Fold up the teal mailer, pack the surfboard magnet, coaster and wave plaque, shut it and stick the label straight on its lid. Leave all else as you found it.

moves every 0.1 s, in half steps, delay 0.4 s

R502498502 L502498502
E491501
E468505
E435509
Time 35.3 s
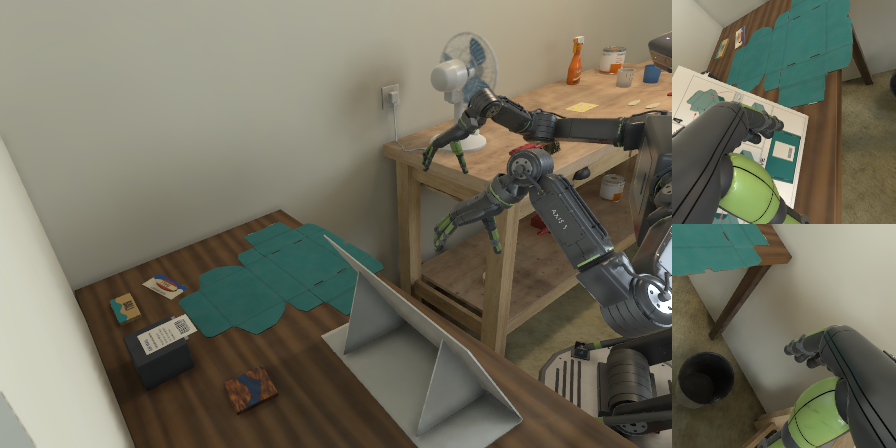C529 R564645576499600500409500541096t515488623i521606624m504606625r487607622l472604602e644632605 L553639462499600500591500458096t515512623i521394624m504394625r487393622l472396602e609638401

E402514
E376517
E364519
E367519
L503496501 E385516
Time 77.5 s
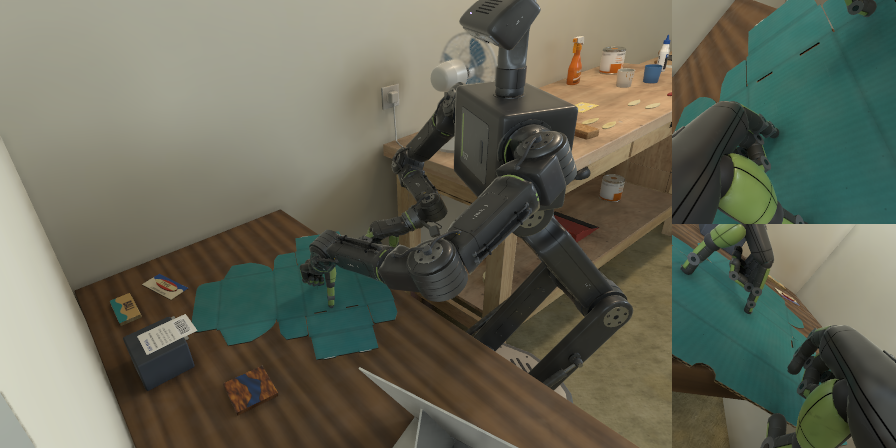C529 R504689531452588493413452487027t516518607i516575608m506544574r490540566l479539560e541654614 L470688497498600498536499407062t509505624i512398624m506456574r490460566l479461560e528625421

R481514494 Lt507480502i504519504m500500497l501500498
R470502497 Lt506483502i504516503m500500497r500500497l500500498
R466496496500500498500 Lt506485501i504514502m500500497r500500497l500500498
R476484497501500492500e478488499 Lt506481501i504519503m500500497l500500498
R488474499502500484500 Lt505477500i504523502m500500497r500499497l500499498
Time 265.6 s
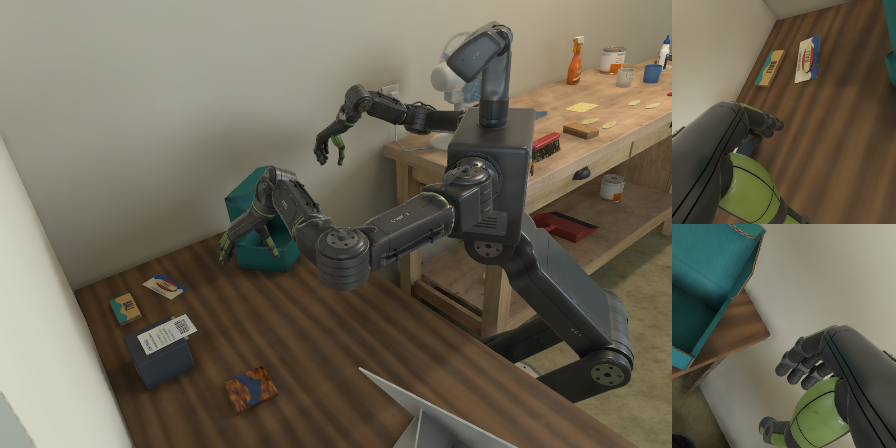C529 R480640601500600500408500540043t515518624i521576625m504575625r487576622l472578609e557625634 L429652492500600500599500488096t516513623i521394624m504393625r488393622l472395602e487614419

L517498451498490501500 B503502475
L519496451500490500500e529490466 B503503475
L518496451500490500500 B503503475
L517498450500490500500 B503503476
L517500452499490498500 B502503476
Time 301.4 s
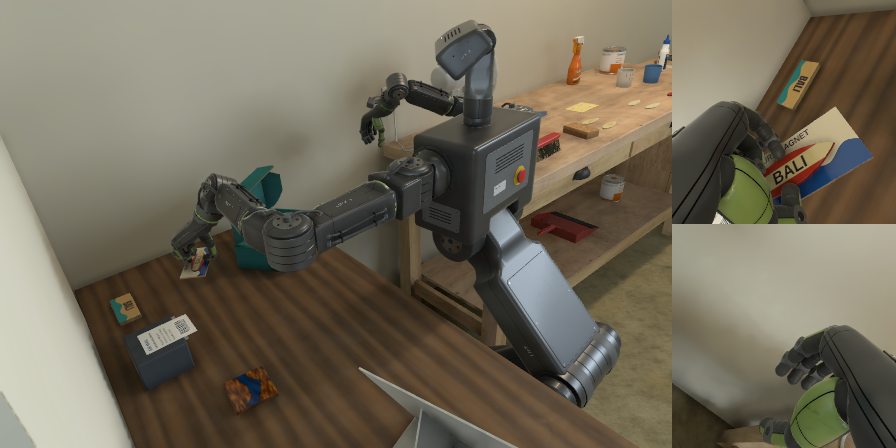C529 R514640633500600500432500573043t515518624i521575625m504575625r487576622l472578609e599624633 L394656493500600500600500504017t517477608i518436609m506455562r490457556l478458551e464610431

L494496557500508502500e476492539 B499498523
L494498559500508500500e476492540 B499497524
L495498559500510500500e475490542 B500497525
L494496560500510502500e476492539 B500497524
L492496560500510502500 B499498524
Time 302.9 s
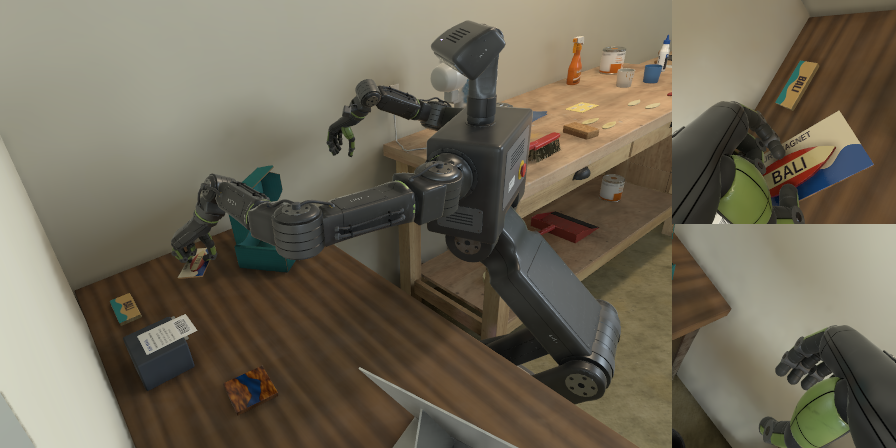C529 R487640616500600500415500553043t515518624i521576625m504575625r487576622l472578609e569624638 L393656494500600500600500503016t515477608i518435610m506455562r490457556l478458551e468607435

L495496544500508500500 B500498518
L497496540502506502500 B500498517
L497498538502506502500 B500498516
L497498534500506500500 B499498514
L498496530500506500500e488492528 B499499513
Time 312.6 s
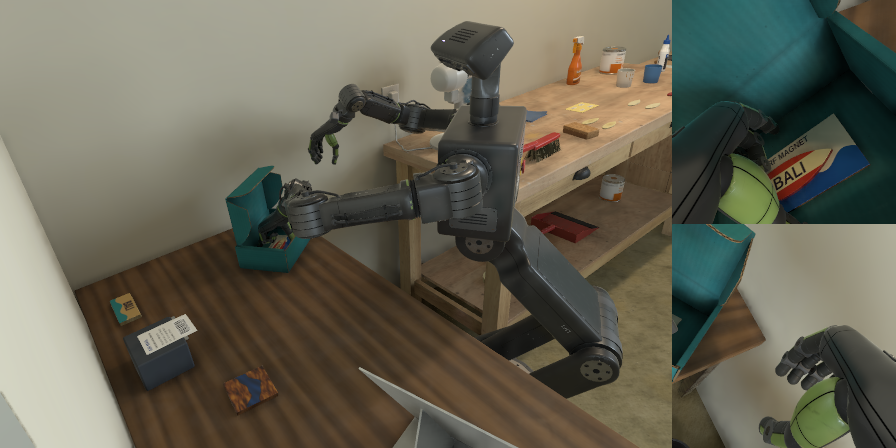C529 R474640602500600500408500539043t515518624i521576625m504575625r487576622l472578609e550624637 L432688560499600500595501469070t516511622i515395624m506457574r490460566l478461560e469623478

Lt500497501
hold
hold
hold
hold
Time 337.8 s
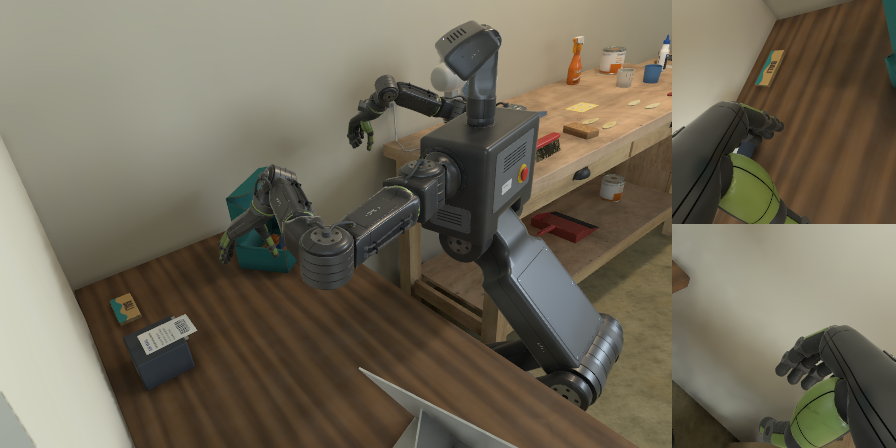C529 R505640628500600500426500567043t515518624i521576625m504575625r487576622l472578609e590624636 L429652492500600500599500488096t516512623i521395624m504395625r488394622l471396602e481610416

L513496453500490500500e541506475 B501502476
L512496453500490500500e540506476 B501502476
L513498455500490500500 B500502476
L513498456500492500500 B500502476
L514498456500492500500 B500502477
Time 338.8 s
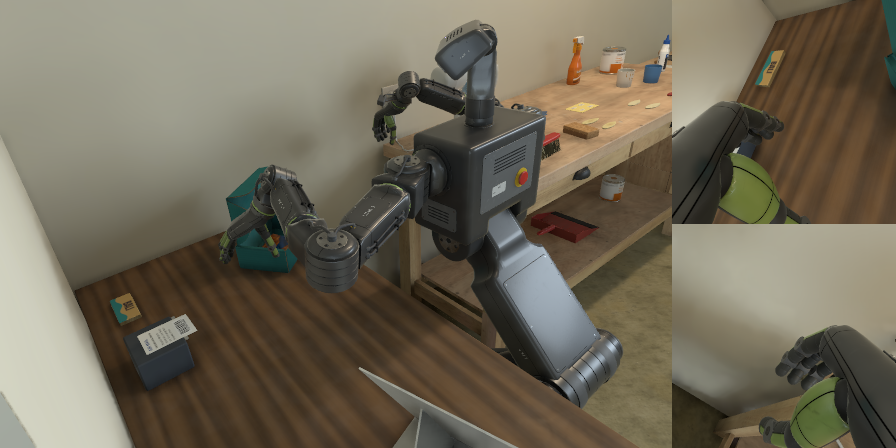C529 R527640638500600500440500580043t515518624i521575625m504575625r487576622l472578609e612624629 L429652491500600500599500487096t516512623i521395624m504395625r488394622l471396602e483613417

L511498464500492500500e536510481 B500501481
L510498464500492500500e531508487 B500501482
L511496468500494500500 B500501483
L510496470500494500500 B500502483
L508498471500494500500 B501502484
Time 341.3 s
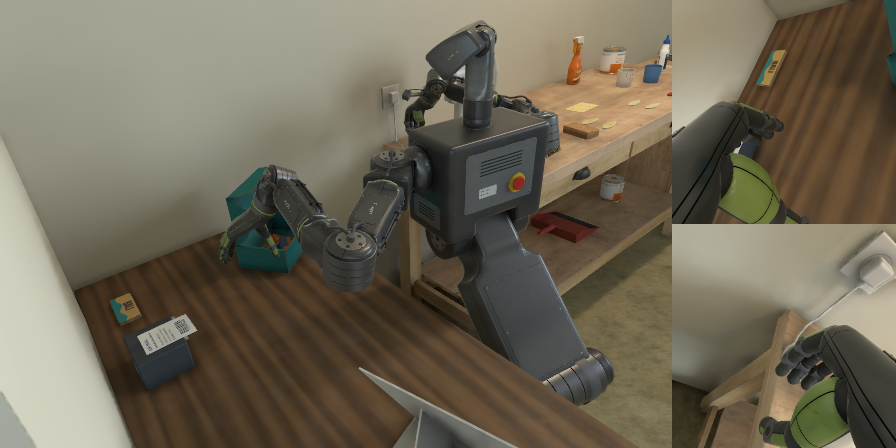C529 R552640643500600500457500590043t515518624i521576625m504575625r487576622l472578609e632624618 L426653492500600501599500489096t516512623i521395624m504395625r488394622l471396602e487615422

L395536523507482505500
L395536523506482503500
L397536522506484503500
L395536523509484504500
L395536523509482504500
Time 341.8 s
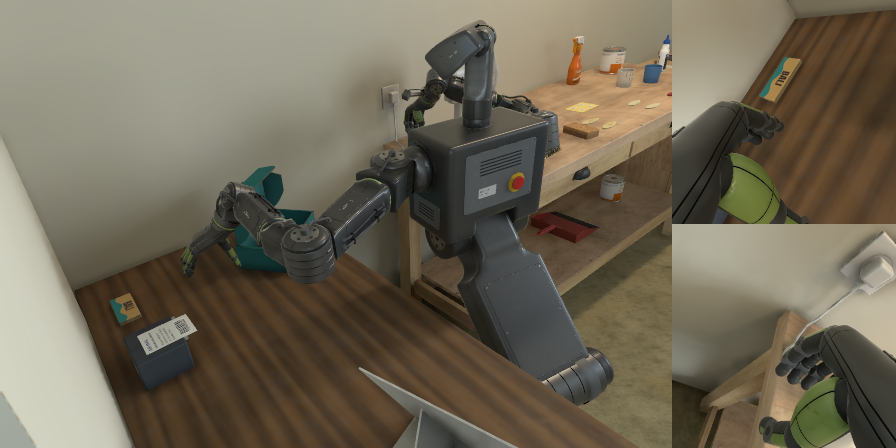C529 R552640644500600500457500591043t515518624i521576625m504575625r487576622l472578609e632624618 L396663498498600508600502504096t516512623i521395624m504395625r488394622l471396602e468616433

L395534523507482505500
L397532522507484505500
L405530520506486503500
L419526517506486503500
L441516513505490504500
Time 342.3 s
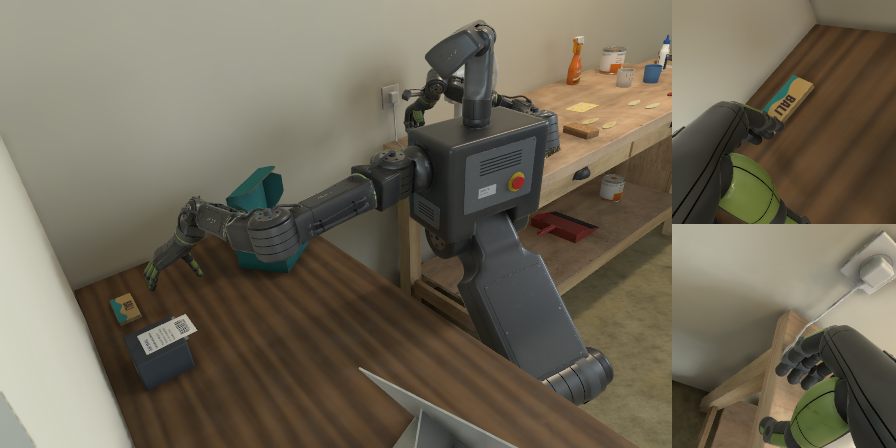C529 R552640644500600500457500591043t515518624i521575625m504575625r487576622l472578609e632624618 L371673504496599513598502518096t516512623i521395624m504395625r488394622l471396602e454614447

L463508508502494504500
L483500502
L496498500501498502500
hold
hold
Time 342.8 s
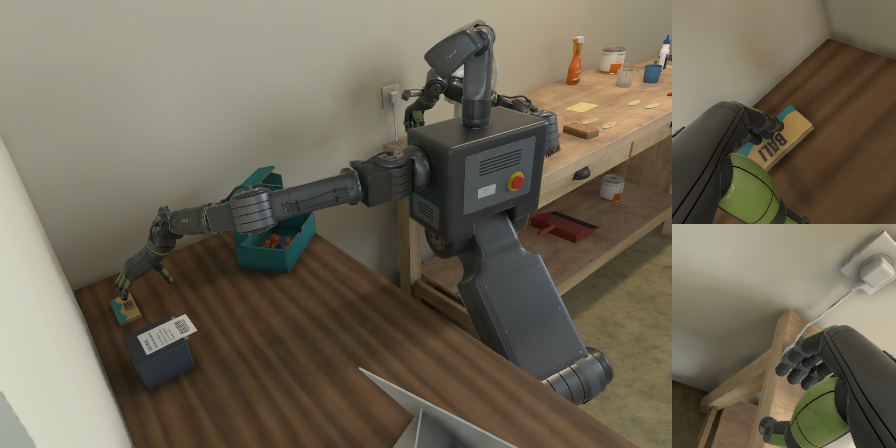C529 R551640644500600500457500591043t515518624i521576625m504575625r487576622l472578609e633624618 L349681509492598518596502529096t516512623i521395624m504395625r488394622l471396602e442612470

hold
hold
L504496500
L507496501
hold
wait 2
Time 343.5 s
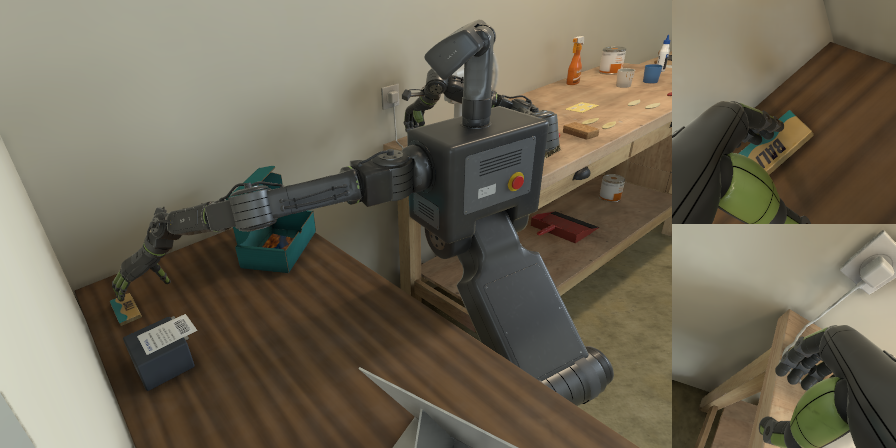C529 R552640644500600500457500591043t515518624i521575625m504575625r487576622l472578609e633624618 L347681510491598518595503530096t516512623i521395624m504395625r488394622l471396602e441612473

Lt505497501i500497499m500499500l501501501
Lt531478502i501487494m500491499r499497499
Lt555448490i503473484m500478495r498488496l498496498
Lt553421470i505468477m500464485r497478491l494491494
Lt518412454i504476481m501468483r496469481l490485487
Lt486432460i503486487m501479487r496474480l491485486
Lt477462477m500488490r498485487
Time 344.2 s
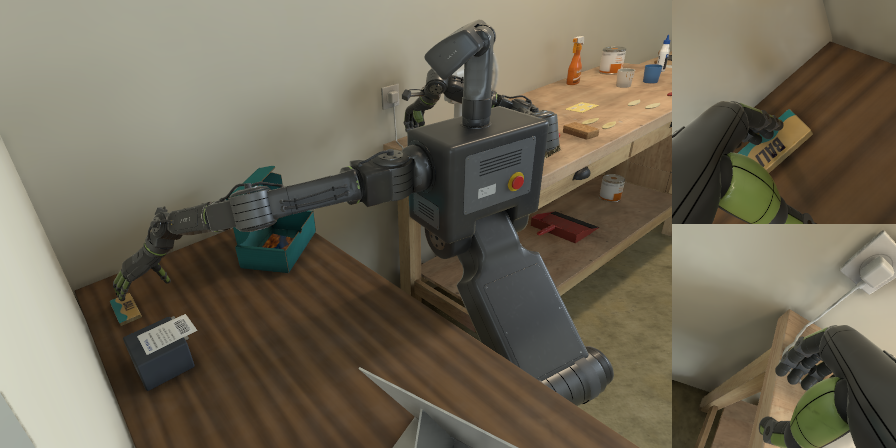C529 R552640644500600500457500591043t515518624i521576625m504575625r487576622l472578609e633624618 L348681510491598518595503530096t525507625i521391623m504392625r488394622l472397603e441612473

Lt486486492m500493493r499493493l497495494
Lt493496499i501495494l499498497
L500504496l499498497
L494522492t498499499l499499498
L491534491500502500500
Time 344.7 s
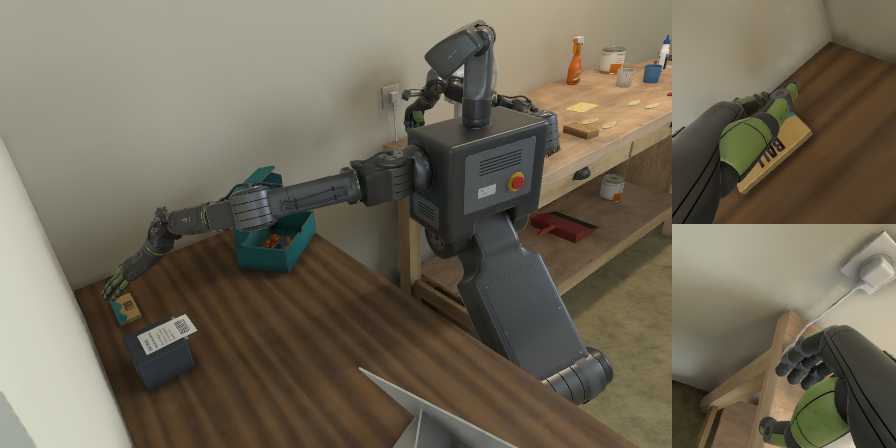C529 R552640644500600500457500591043t515518624i521575625m504575625r487576622l472578609e633624618 L348681510491598518595503530030t563401577i526362603m504350606r483358600l462380589e441612473

L493538490i500497496
L496534493
L500526496
L501512497
L502502499
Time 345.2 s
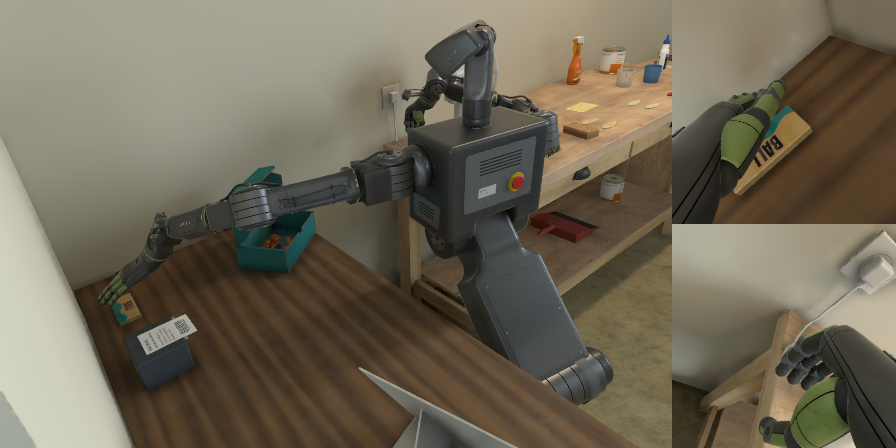C529 R552640644500600500457500591043t515518624i521576625m504575625r487576622l472578609e633624618 L346686509492598518596503529028t555396575i527360601m504346602r482355597l460377585e440613476

hold
L504496500
hold
L504496498
hold
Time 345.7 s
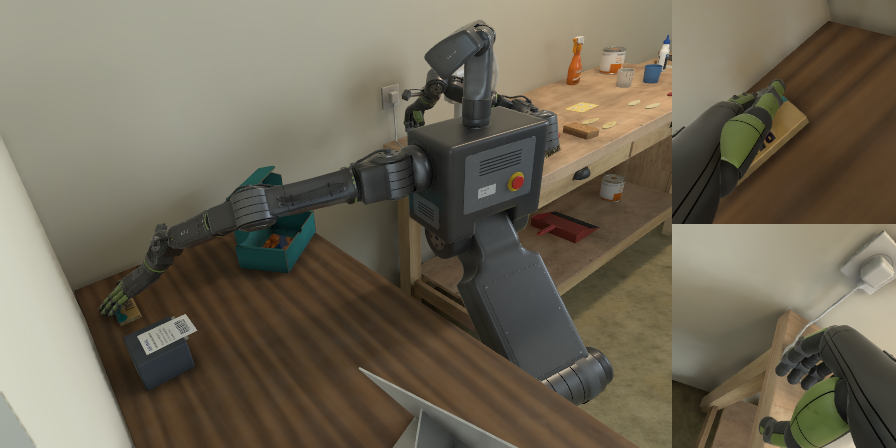C529 R552640644500600500457500591043t515518624i521576625m504575625r487576622l472578609e633624618 L345692508492598518596503529028t556396574i526359601m504346602r482355597l460377585e439616480

hold
L504502498
L504506498
L503508501
L503508501
L503506501
L504508500
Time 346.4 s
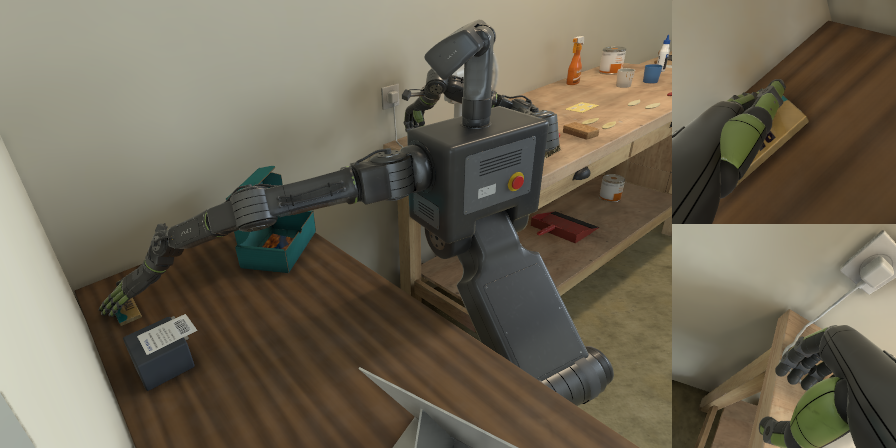C529 R552640644500600500457500591043t515518624i521575625m504575625r487576622l472578609e633624618 L345693508492598518596503529028t556396574i526359601m504346602r482355597l460377585e439616480

L504508500i500498496
L504494498i500498497
L504492500i500498497
hold
Li500501500
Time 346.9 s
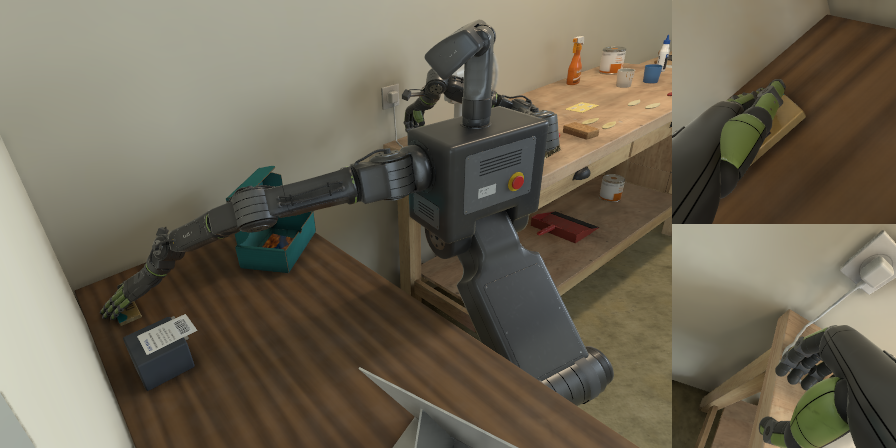C529 R552640644500600500457500591043t515518624i521576625m504575625r487576622l472578609e633624618 L345696508491598518596503529029t556396574i527358599m504346602r482355597l460377585e439618482

Li501498497
hold
hold
L504498500i500497495
L510500502i500497495
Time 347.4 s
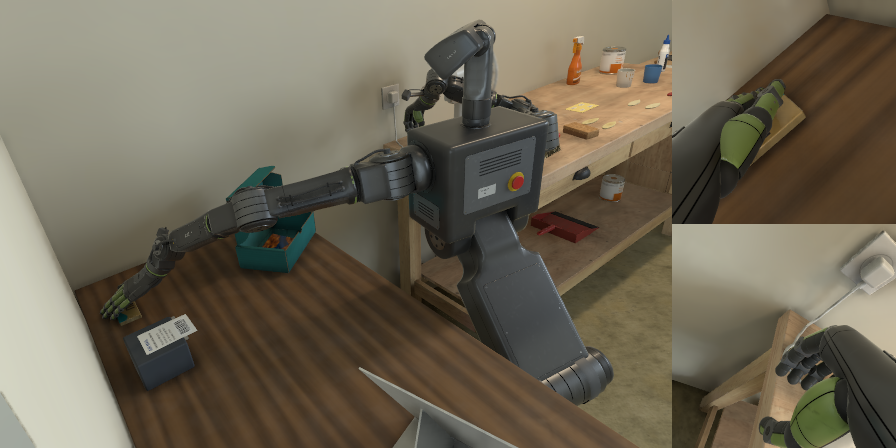C529 R551640644500600500457500591043t515518624i521576625m504575625r487576622l472578609e632624618 L345695508492598518596503529029t556396574i526358599m504346601r482355597l460377585e439618482

L518502504i500497495
L524500508500502500500i501497495
L532498510500504500500i501497494m500501501
L540498511500508500500i501496493r500501501l501500501
L543498509500510500500
L545498508501512497500i500498497
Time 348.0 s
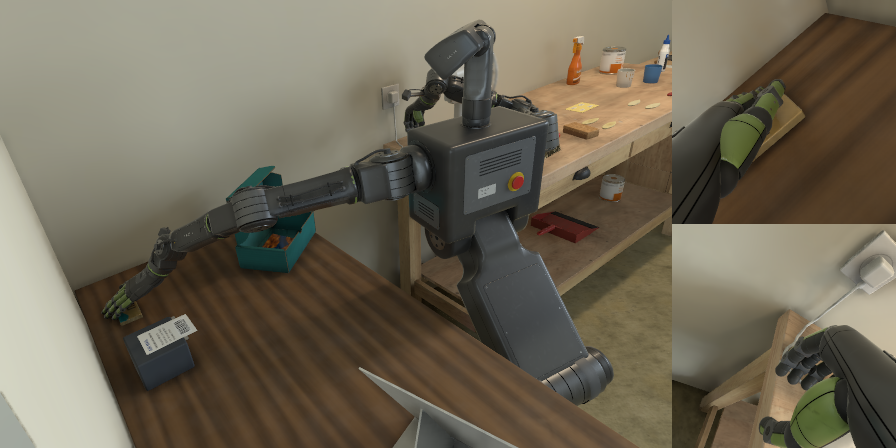C529 R552640644500600500457500591043t515518624i521576625m504575625r487576622l472578609e633624618 L347696509491598518596503529030t556396574i527357598m504346601r482354597l460377585e439616479

L547498505501514497500i500499499m500501501r500501501l500501501
L549500504502514499500i500501501l500502502
L549500504502512499500m500501502
L549500504501510497500i499500500l499500500
L546500501501508497500i500501501l499500499
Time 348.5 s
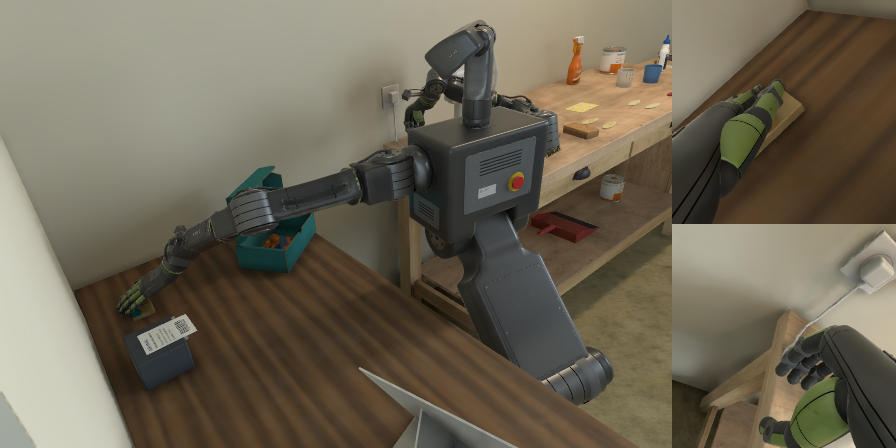C529 R552640644500600500457500591043t515518624i521576625m504575625r487576622l472578609e632624618 L356696511492598518598504522031t556396574i527355595m504346601r483355597l461377585e441614470

L536500499m500502502l499499499
L525500500m499503503l500500499
hold
Lm499501501
Lr499501502
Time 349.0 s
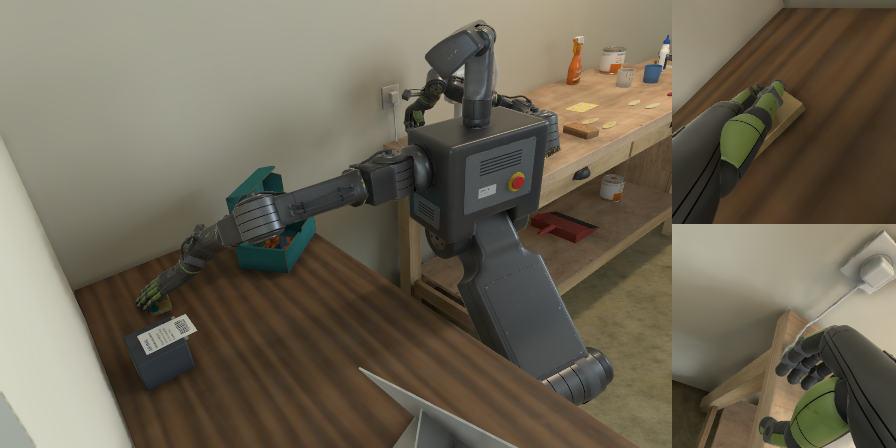C529 R552640644500600500457500591043t515518624i521576625m504575625r487576622l472578609e632624618 L368696512494598519599504511031t556396574i527355595m505346602r483355597l460377586e446612460

Lm499502501
L499488498499498498500
L489458492496492497500r500502502
L477434487494484497500r500501500
L471432483488474495500m501499500r500499498
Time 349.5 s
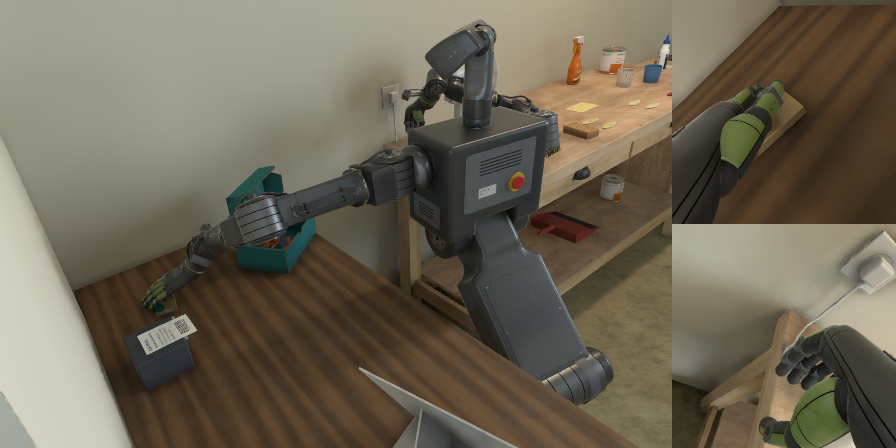C529 R552640644500600500457500591043t515518624i521576625m504575625r487576622l472578609e632624618 L371696512494598519599504511030t556396574i527356597m504346601r482355597l460378585e446612458

L468442485485466492500
L466450486483462493500m501499499
L468456485483464493500
L476466488487474496500
L486476491492482497500
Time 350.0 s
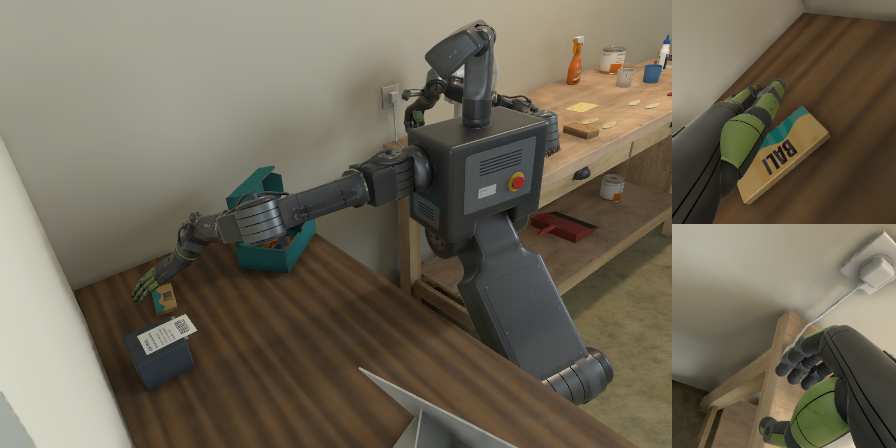C529 R552640644500600500457500591043t515518624i521575625m504575625r487576622l472578609e632624618 L367685510495599513597502523029t556396574i527356597m504348603r482356599l460377585e446612458

L495486496
hold
hold
hold
Lt501500500i499501501
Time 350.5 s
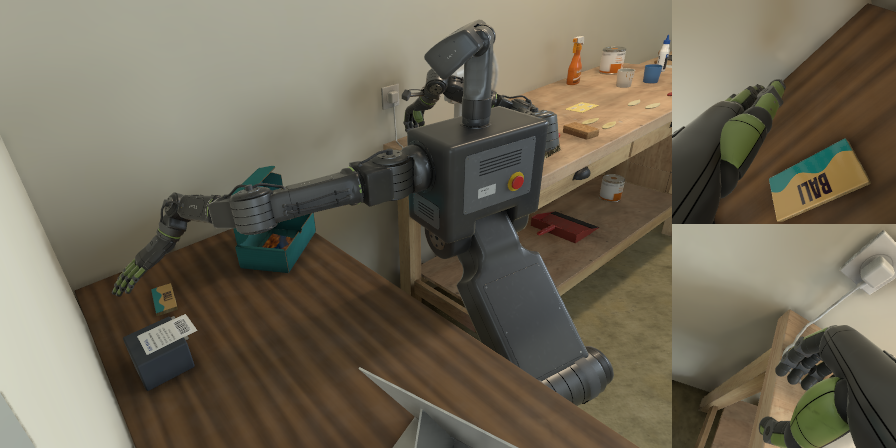C529 R551640644500600500457500591043t515518624i521576625m504575625r487576622l472578609e633624618 L359675506499600500587501549030t556396574i527356597m505347602r482355597l460377585e441612471

Lt514512507i498507507m500503504r501501501
Lt523538525i497517517m500516514r502507508l501502503
Lt509568541i496525521m499529520r503516514l505508509
Lt471588544i496525518m499536517r504523517l509515515
Lt441581527i497521512m500530510r503524515l509513512
Lt448550509i499513506m500518504r502517509l507511509
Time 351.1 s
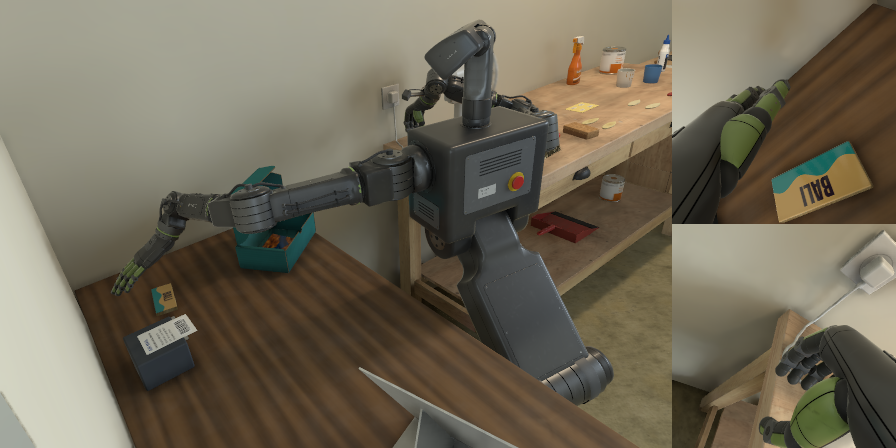C529 R552640644500600500457500591043t515518624i521576625m504575625r487576622l472578609e633624618 L359675506499600500587501549036t569408582i525363604m505352607r483357599l460378585e441612471

L502496499t471525498r501514506l504505504
Lt489509497i500502501
L502502499500502500500t496492500i500508501m500509500r501513501l501507504
L503520501500510500500t498487501i500512501m500513500r500514500l501509505
L503538501500514500500t499487501i500512501m500512500r500512500
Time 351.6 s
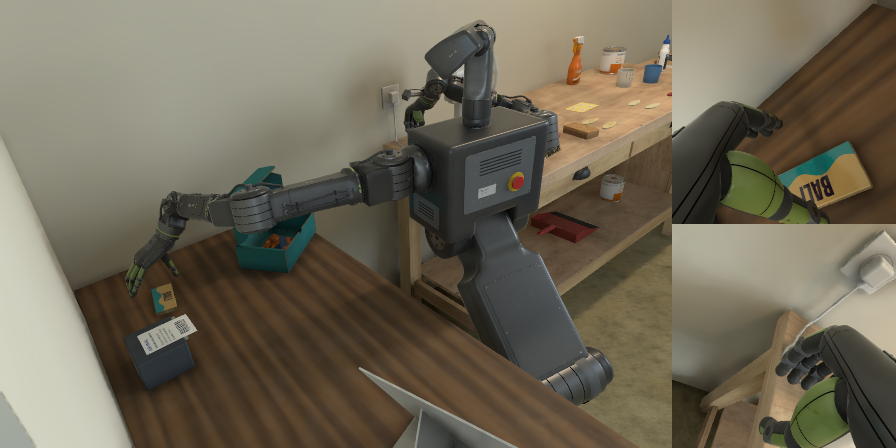C529 R552640644500600500457500591043t515518624i521576625m504575625r487576622l472578609e633624618 L359675506499600500587501549096t519508624i521394624m504393625r487388620l471395601e441612471

L503544501500512500500i500507499m500505500r500505500l501507503
L503540501500508500500t500496500i500501499m500505500r500505500l500503501
L502530499t500497498i500497500m500488500r500493501l500494497
L503518496t501487498i500492501m500491501r500487500l499489494
L504506498t500501499i500499500m500504499r500504500l500503501
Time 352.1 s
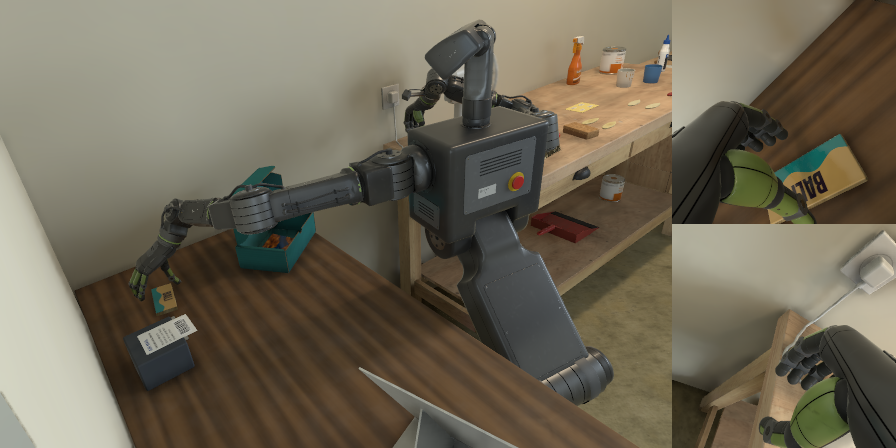C529 R552640644500600500457500591043t515518624i521576625m504575625r487576622l472578609e632624618 L359681506499600500590501543077t515499625i521408626m504406625r487405622l472404607e441612471

Lt500504500i500502499m500510499r500509499l500505502
Li500508499m500510499l500508504
Lt500488500i500502501m500498501r500499500l500500501
Lt500501500i500495500m500497500r500501500l500502501
L502498499i500501500m500502500
